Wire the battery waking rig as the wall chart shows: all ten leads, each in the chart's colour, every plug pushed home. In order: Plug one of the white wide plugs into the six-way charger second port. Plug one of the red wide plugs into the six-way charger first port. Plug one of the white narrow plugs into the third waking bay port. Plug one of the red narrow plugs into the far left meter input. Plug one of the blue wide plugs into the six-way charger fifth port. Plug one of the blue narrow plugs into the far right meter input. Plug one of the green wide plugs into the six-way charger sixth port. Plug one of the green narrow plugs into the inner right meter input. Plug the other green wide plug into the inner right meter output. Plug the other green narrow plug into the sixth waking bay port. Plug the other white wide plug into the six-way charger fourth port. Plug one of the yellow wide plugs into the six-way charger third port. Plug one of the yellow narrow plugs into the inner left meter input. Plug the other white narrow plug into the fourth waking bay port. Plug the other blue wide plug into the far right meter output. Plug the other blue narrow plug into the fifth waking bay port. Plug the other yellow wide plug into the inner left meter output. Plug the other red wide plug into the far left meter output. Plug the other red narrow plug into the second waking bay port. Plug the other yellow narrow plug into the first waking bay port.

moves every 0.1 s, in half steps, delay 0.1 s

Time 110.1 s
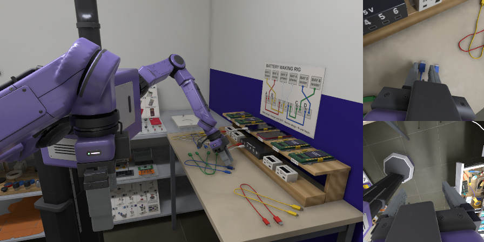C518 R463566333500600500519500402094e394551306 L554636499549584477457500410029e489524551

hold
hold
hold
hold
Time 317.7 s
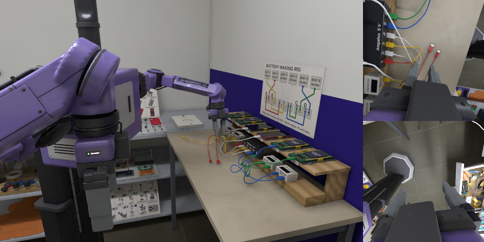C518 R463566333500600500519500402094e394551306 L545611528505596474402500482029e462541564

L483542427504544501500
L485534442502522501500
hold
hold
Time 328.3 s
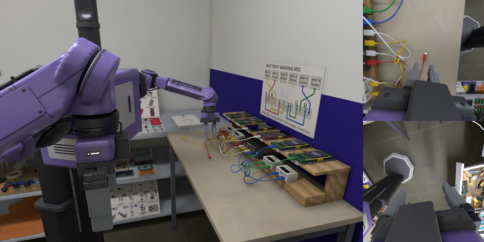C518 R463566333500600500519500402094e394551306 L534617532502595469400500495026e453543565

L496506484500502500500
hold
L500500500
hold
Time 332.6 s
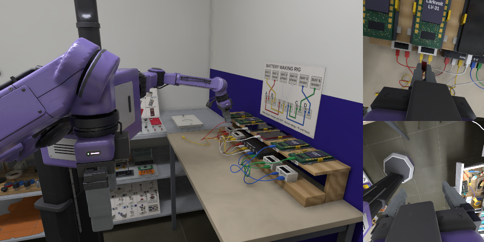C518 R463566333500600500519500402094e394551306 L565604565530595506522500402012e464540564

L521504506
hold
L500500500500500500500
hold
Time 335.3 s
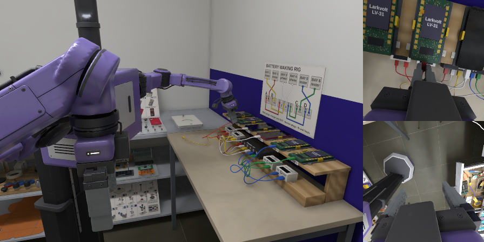C518 R463566333500600500519500402094e394551306 L573605567533594508523500403012e471541562

hold
L497500497499500502510
L497500497499500502507
R500500500
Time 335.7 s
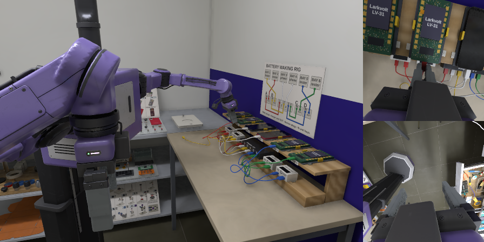C518 R463566333500600500519500402094e394551306 L573605567533594508523500403022e471541562

L501498498
R500500500 L498496499
L486476498
L465456501
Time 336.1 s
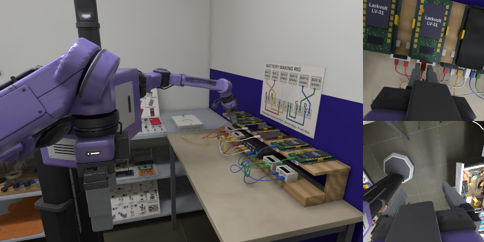C518 R463566333500600500519500402094e394551306 L572605567533594508523500403019e471541562

L430444512501494498500
L398450524501484498500
L382468538501464498500
L380486546501446496506e390484508
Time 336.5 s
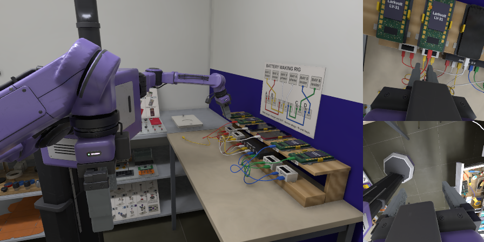C518 R463566333500600500519500402094e394551306 L561597569534594510527500404019e461540565

L387502550501430496500
L395512550503422497500
L404518549503418497500
L408522548505416497500
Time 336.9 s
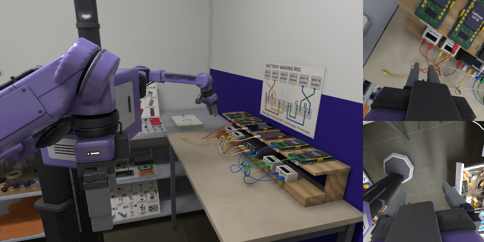C518 R463566333500600500519500402094e394551306 L543597577530593523561500421025e444538566

L413526547505416497500
L415530547505416497500
L417534548505416497500
L417540548506416500500
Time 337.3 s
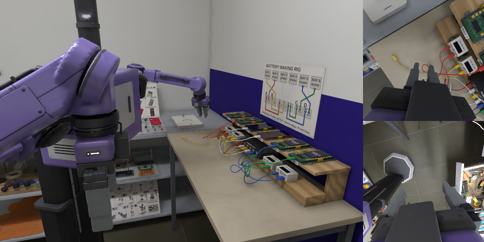C518 R463566333500600500519500402094e394551306 L528601585518591536590500457025e437535565

L415546547506416500500
L414550551506418500500
L413554553506426500500
L416554552506436502500
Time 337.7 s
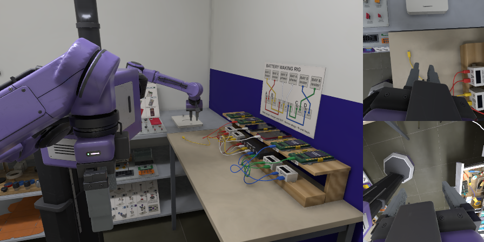C518 R463566333500600500519500402094e394551306 L515609592499590543600500503025e436532564

L423550546504456501500
L436542539502474501500
L458528526
L478514513
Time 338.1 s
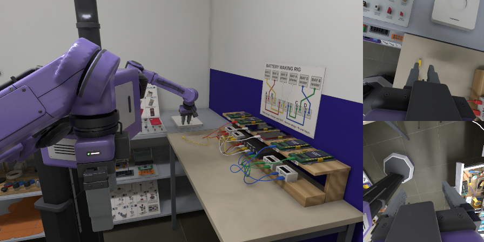C518 R463566333500600500519500402094e394551306 L503617600488589544596500527025e435531564

hold
L498500499
hold
hold
L501530498500502500500
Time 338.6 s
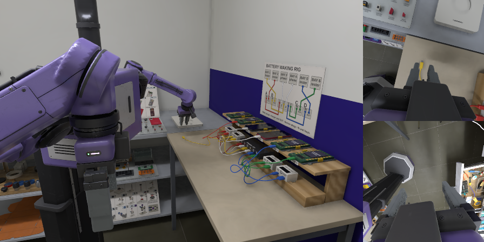C518 R463566333500600500519500402094e394551306 L501618601488589544596500528025e433531564

L501564498
L501596496500504500500
L501608496
L499596498
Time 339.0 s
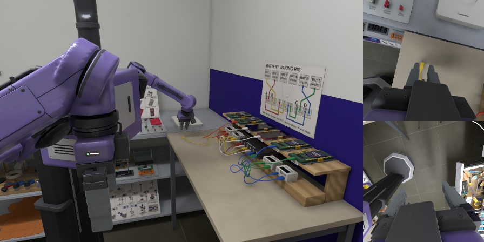C518 R463566333500600500519500402094e394551306 L501628600488589544596500527025e437533564

L499576498
L499544498
L499522498
L500506500
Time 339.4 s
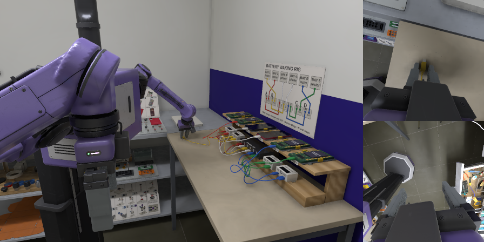C518 R463566333500600500519500402094e394551306 L501640600488589544597500526025e444536565

hold
hold
L500500500500500500475
hold
hold
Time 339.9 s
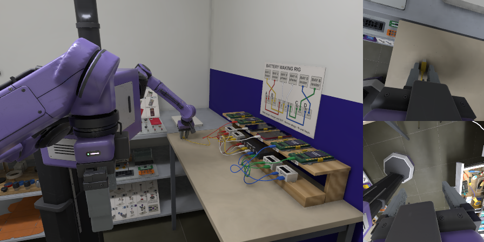C518 R463566333500600500519500402094e394551306 L501640600488589544597500526023e444536565

hold
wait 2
L502474501
L506448500500504500500
L521416498500520500500
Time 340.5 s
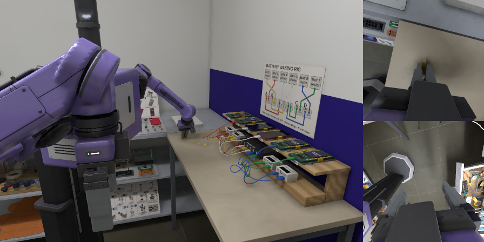C518 R463566333500600500519500402094e394551306 L501639600488589544597500526012e444536565

L536400495500538500500
L553400494500558500500
L566410493500570500500
L574422493502580501500
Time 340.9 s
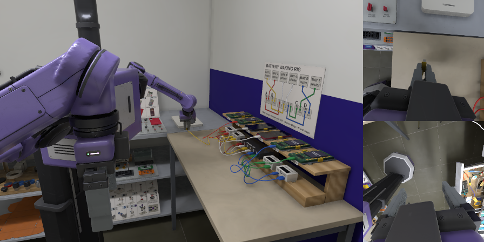C518 R463566333500600500519500402094e394551306 L507623599498589545600500504012e436533564

L579434492502582501500
L579442490500584500500
L582450489500584500500
L584456488500586500500
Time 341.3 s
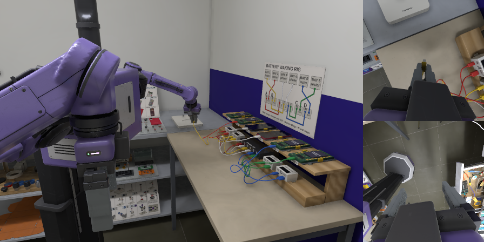C518 R463566333500600500519500402094e394551306 L519613598518589541591500460012e432533564

L587460486501586498500
L591464485501584498500
L597468487501584498500
L607474488500580500500
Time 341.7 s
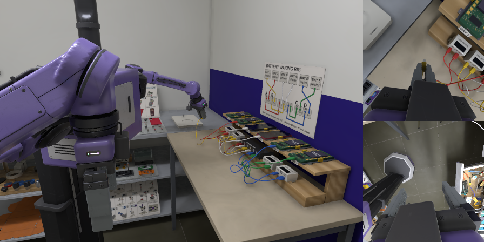C518 R463566333500600500519500402094e394551306 L534606596535589528563500422012e434535564

L613480489500576500500
L615488496501558498500
L610496501501538498500
L590504506
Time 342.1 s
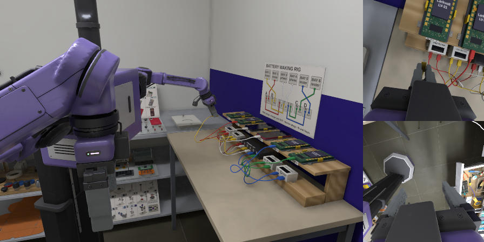C518 R463566333500600500519500402094e394551306 L552603595543589512528499404012e446539566

L568506508502508499500
L540506507
hold
hold
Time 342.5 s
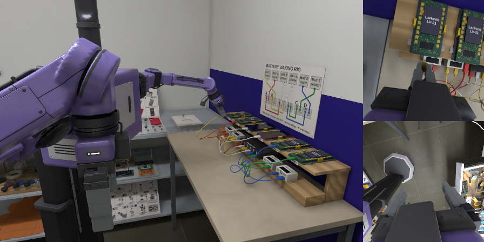C518 R463566333500600500519500402094e394551306 L563604596544589510522500403012e459541565

hold
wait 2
L506500502
L510502503
L514502504
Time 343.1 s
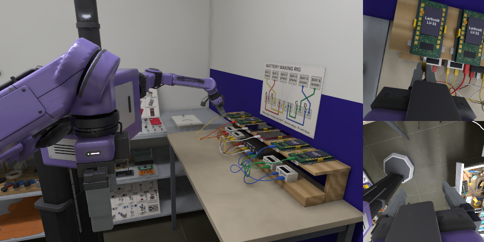C518 R463566333500600500519500402094e394551306 L563604596544589510522500403012e460541565

L515500504
L518500503
L520500503
hold
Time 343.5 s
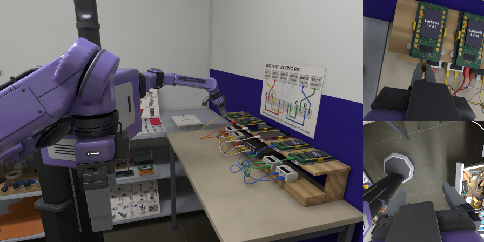C518 R463566333500600500519500402094e394551306 L565604596544589510522500403012e463541564

hold
L514500504
hold
L514500502
hold
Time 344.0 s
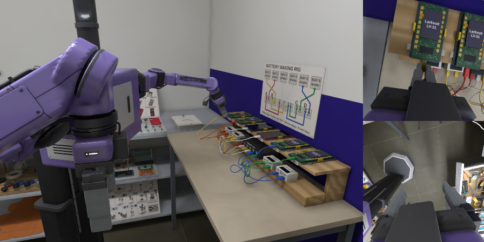C518 R462566333500600500520500402094e394551306 L565604597543590510522500402012e464541564

L514500504
L517500505
L521500506
L526500505
hold
